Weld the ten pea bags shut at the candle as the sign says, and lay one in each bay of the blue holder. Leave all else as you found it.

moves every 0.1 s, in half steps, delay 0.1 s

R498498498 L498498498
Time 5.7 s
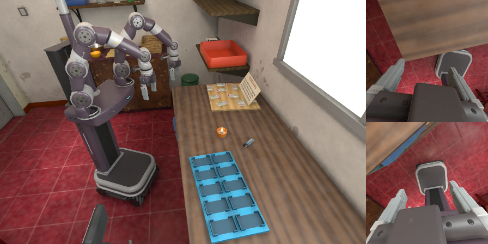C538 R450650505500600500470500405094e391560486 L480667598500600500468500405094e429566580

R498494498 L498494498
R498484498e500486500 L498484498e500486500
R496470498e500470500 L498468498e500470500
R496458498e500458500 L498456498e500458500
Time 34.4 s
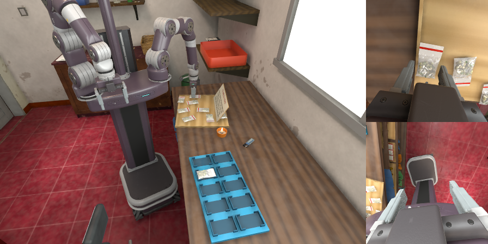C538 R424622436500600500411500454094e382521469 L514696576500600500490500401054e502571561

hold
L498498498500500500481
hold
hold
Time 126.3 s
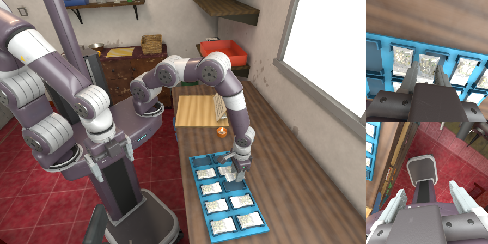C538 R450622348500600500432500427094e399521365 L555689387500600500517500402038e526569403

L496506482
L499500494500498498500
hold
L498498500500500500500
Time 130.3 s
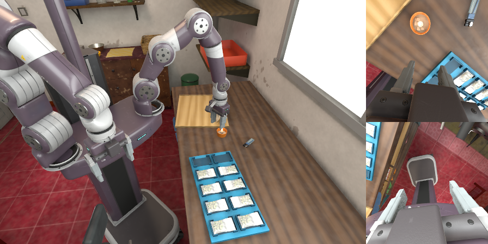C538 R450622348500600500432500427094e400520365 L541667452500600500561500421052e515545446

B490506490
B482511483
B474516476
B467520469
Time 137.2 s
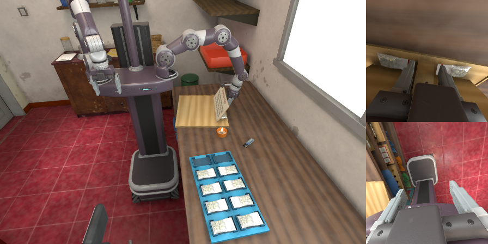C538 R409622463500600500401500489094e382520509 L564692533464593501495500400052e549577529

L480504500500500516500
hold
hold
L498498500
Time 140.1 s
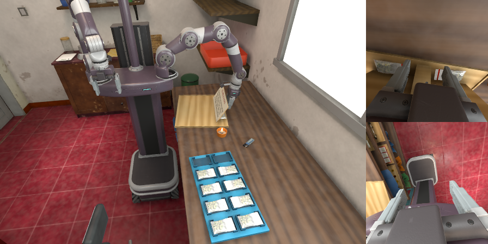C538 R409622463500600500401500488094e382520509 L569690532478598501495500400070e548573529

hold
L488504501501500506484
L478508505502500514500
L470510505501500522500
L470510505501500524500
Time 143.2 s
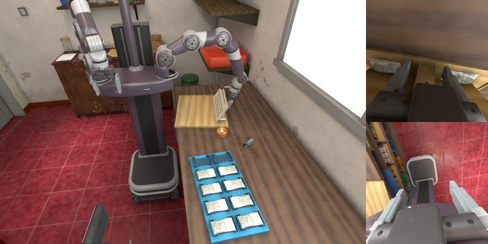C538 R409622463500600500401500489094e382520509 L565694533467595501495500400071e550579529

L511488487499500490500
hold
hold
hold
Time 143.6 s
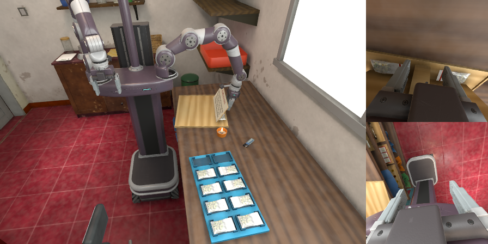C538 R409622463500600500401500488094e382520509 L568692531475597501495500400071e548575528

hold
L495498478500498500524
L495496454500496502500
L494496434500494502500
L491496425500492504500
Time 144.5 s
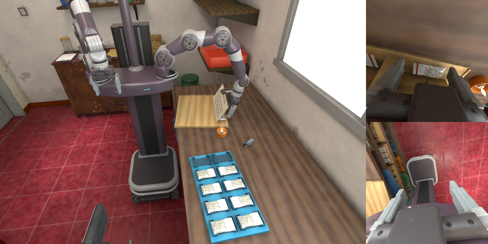C538 R409622463500600500401500488094e382520509 L564693513468595500500500400094e549577516

L478520501499500512500
L484516502499500510500
L490508499
hold
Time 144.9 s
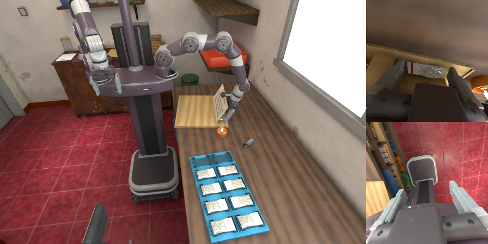C538 R409622463500600500401500488094e382520509 L560697512459591500501500400094e550583515

hold
L500498502500500500478
hold
L498498500
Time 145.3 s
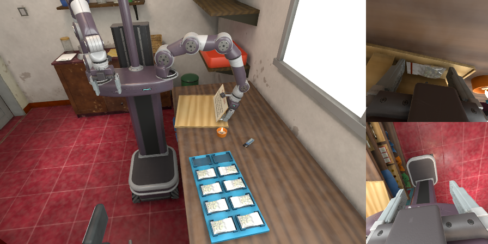C538 R409622463500600500401500489094e382520509 L559697512459591499501500400080e551583515

hold
L500496500
L506490499502500496500
L512480499501500490496
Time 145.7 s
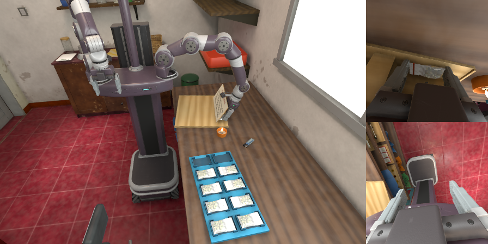C538 R409622463500600500401500488094e382520509 L559697512459591499501500400075e551583515

L520470500500500484500
L526460499500500480500
L534452500501500474500
L540442499501500470496
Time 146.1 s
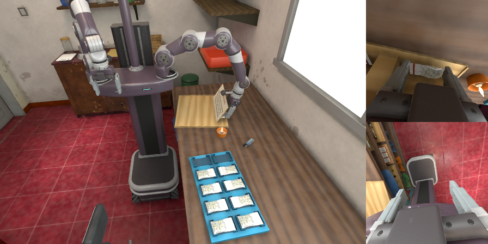C538 R409622463500600500401500488094e382520509 L564692511468595499501500400073e548576515

L540430497501500470508
L538418498501500472500
L530412499501500474500
L518412500500500480500
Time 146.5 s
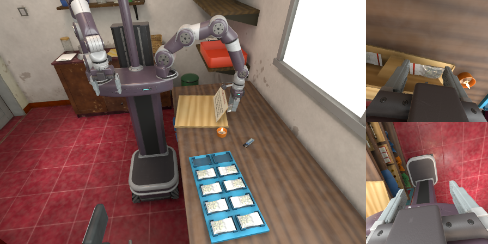C538 R409622463500600500401500488094e382520509 L572678511490599500501500400073e542561515

L494416501501500488500
L470422501
L442446501
L422470503
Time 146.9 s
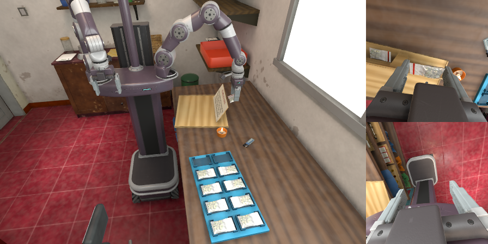C538 R409622463500600500401500488094e382520509 L572660511501600500501500400074e531546515

L418488504
L432496504
L458500503
hold
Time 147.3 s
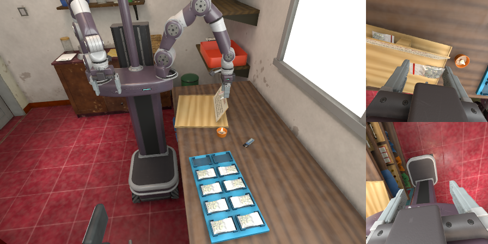C538 R409622463500600500401500489094e382520509 L557656512501600500501500400074e522539516

hold
hold
L486504520500510500500
Re500502500 L473510543500520500500e505496524
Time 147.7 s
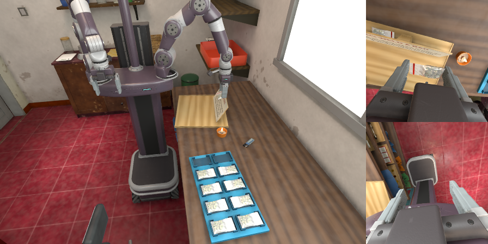C538 R409622463500600500401500488094e382520509 L556657512500600500501500400074e521539516

L461516565500528500500
L455520578500532500500
L453526580502534504500
L452532576505534507500
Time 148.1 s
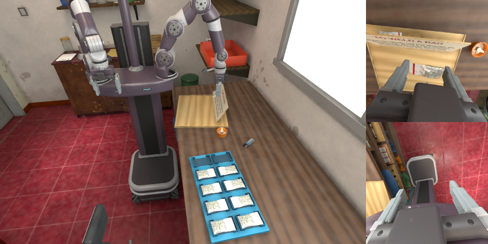C538 R409622463500600500401500489094e382520509 L549660524500600499483499401074e522538523

L456542568506534513500
L459550561508532519500
L463554559512530521500
L465554558514530520500
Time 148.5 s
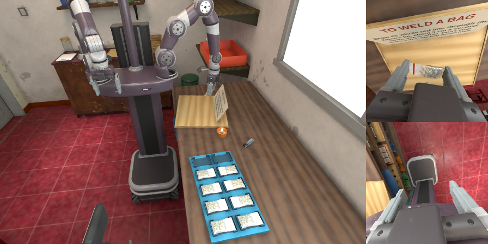C538 R409622463500600500401500489094e382520509 L540669538491600503460499409074e526544533

L465554560514530518500
L465552560514530518500
L463552561516530518500
L467550558518530516500
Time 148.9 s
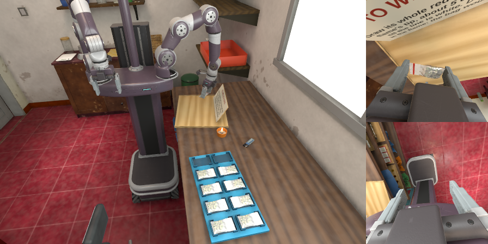C538 R409622463500600500401500488094e382520509 L532680550479597514441499419074e533556539

L472546554516526514500
L477540545516522512500
L485540528511514507500
L493538511
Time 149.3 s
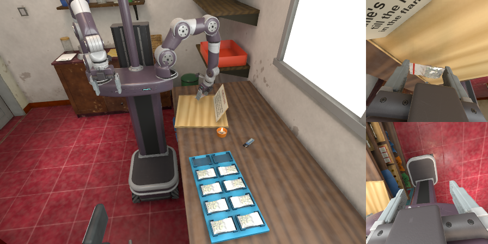C538 R409622463500600500401500488094e382520509 L526690561472592527428498431074e535568542

L498532500
L500522498500500498521
hold
L500502500
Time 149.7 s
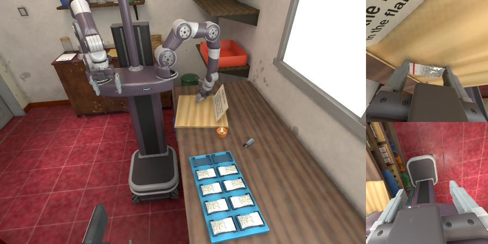C538 R409622463500600500401500488094e382520509 L526697562472591530426499433085e536575543

hold
L500498500500500498500
L502478498491500489500
L504456496480500480500
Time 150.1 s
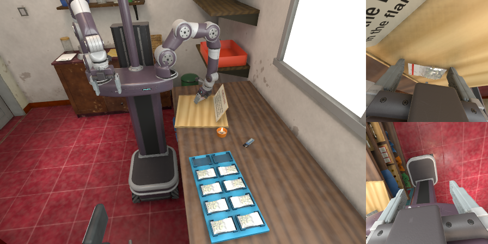C538 R409622463500600500401500488094e382520509 L526697562472591529426499433094e536575543

L501458494480500480500
L500470496484500484500
L502478496486500485500
L504476496484500484500
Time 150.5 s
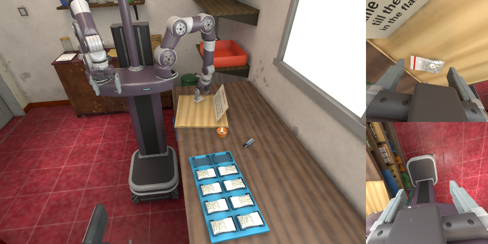C538 R409622463500600500401500489094e382520509 L526690561484597517426500433094e528565548

L504474496482500484500
L502472496480500484500
L502478496484500488500
L500486496491500491500
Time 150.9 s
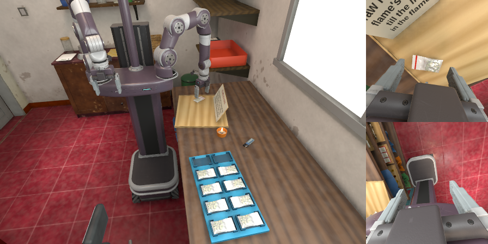C538 R409622463500600500401500488094e382520509 L527685561496600505426500433094e522558553

L500492498495500495500
hold
hold
hold
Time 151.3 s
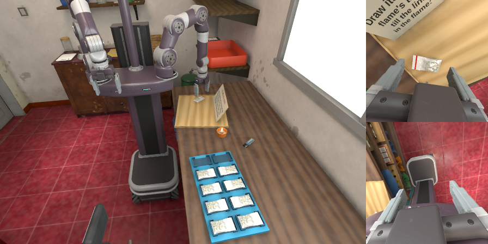C538 R409622463500600500401500488094e382520509 L528683560500600500426500433094e520556555

L511500491500496500460
L524500483500490500500
L528498481500490500500
L522498485500492500500
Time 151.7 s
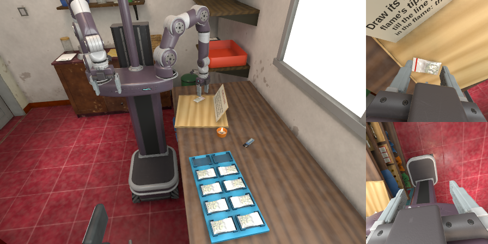C538 R409622464500600499401500488094e382520509 L530683559500600500428500431054e523557554

L511498491
L504498496500498500500
L498498498
hold
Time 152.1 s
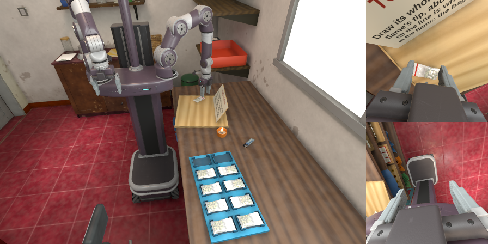C538 R409622463500600500401500488094e382520509 L533683557499600500431500428054e526556552

hold
hold
B498502501
B495504502
B495504501
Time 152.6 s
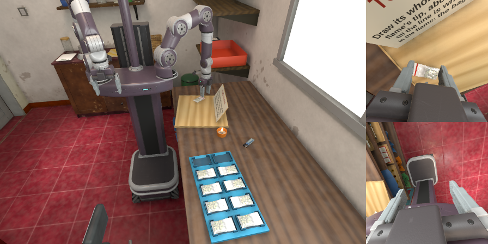C538 R409622463500600500401500488094e382520509 L533683557500600500431500428054e526556553

hold
hold
hold
hold
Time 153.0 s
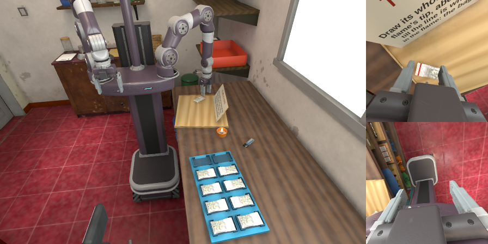C538 R411622466500600499401500488094e383520510 L535683559499600500431499428054e527556554

hold
hold
L496498500500484500500
L492498501500470500500
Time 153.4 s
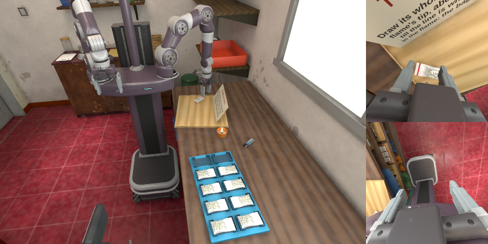C538 R410622465500600500401500488094e383520510 L534683559499600500431500428054e527556554

L488498501500462500500
L488498503500462500500
L487498506500462498500
L485498506500464500500
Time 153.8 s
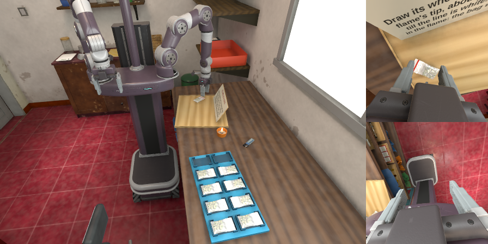C538 R410622465500600500401500488094e383520510 L533683559499600500450499413054e526556555

L484500504500464500500
L484502504500464500500
L486502504500464500500
L488504503500462500500
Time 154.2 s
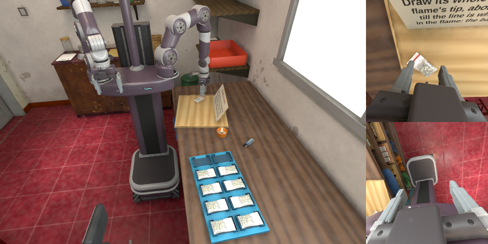C538 R410622465500600500401500488094e383520510 L530684561500600499475499403054e523557556

L488508503500462500500
L490508503502464500500
L490508503502464500500
L490510501500462500500
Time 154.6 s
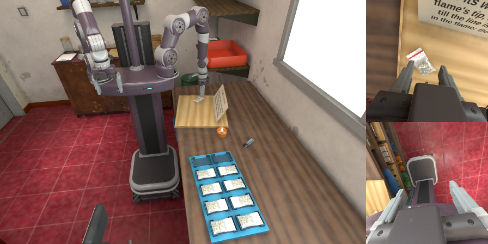C538 R410622465500600500401500488094e383520510 L528685562500600500502500400054e521558557

L492512501500462500500
L494512501500464500500
L496512500500464498500
L496512498500464498500
